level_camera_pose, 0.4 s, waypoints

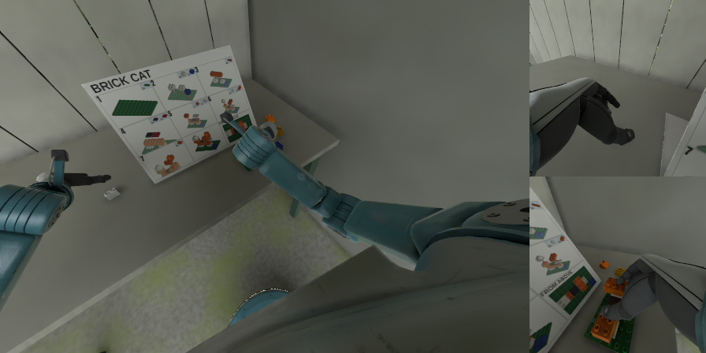R -34 394 439, -44 73 52, 76 -1 65, 34, tips 15 13 125, 13 81 126, 6 43 74. L -463 388 276, 8 71 69, 99 -2 -10, 34, tips 15 -13 124, 15 -80 125, 7 -44 74. Base. Camera 486, 0 81 58, 100 0 0
R491599360456573552576499565034t500500500i500500500m500500500 L384597319508571569599498490034t500500500i500500500m500500500 B500500500

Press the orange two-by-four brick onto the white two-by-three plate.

R493595363456574552576500565034i500499500 L384597319508572569599498490034t501500500i500499500
